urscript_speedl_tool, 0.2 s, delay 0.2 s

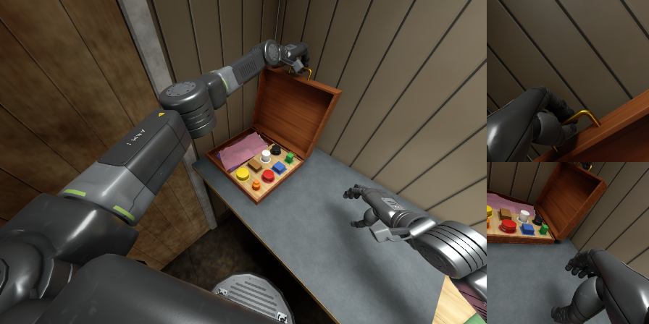R 319 478 232, -12 96 24, 6 -24 97, 66, tips 15 6 124, 21 87 125, 4 87 125, -13 88 122, -27 90 109. L 221 259 696, 47 77 43, -57 64 -52, 0, tips 15 -41 124, 24 -52 125, 6 -50 125, -10 -40 65, -21 -39 59. Base. Head 18 48. Camera 1431, 0 75 66, 100 1 0

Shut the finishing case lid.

speedl(in_tool([0.000, 0.000, 0.000, 0.00, 0.00, 0.00]), a=5) # right
rq_move(80) # right
set_thumb([0.000, 0.000, 0.000]) # right
set_index([0.000, 0.000, 0.000]) # right
set_middle([0.000, 0.000, 0.000]) # right
set_ring([0.000, 0.000, 0.000]) # right
set_little([0.000, 0.000, 0.000]) # right
speedl(in_tool([-0.001, 0.018, -0.031, 0.05, 0.00, 0.00]), a=5) # left
rq_move(255) # left
set_thumb([0.000, 0.000, 0.000]) # left
set_index([0.000, 0.000, 0.000]) # left
set_middle([0.000, 0.000, 0.000]) # left
set_ring([0.000, 0.000, -0.006]) # left
set_little([0.000, -0.005, -0.009]) # left
set_base([0.000, 0.000, 0.00])
set_head([0.00, 0.00])
